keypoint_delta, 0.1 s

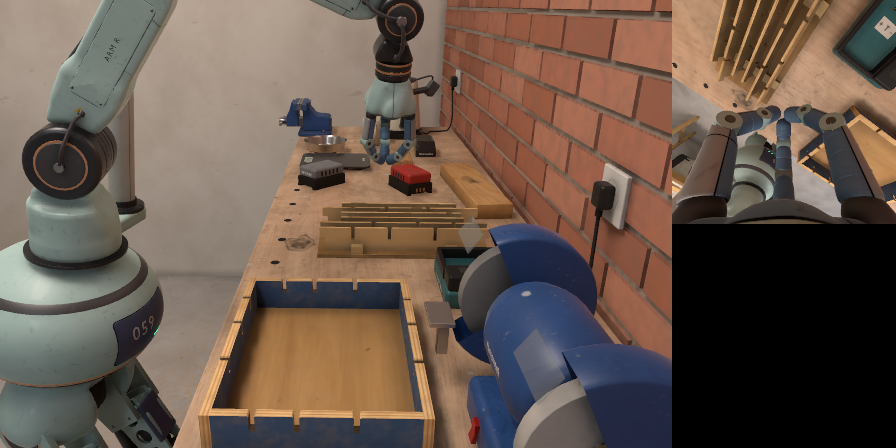R 90 258 1024, -3 97 22, 2 23 -97, 5, tips 0 -13 144, 8 4 144, -8 4 144. Base. Camera 480, 0 36 93, 100 0 0

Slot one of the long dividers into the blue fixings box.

R519518540498505492498504470t500497502i505504503m495504503 B500500500
